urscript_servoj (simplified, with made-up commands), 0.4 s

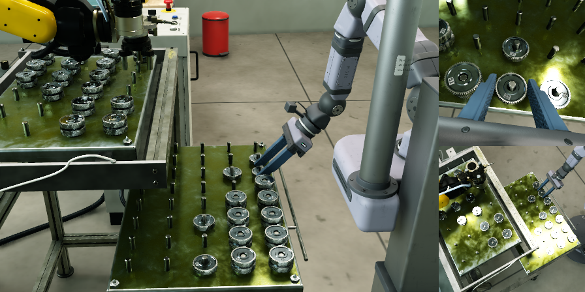R joints -18 52 117 97 40 -164, 389 293 723, 1 67 -74, 100 -1 0, 54. Torso joints 746. Camera -817 461 1452, 88 -4 -47, -4 -100 0
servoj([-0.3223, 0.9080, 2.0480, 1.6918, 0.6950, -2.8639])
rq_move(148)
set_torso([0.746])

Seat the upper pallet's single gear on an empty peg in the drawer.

servoj([-0.3210, 0.9114, 2.0450, 1.6858, 0.6961, -2.8640])
rq_move(128)
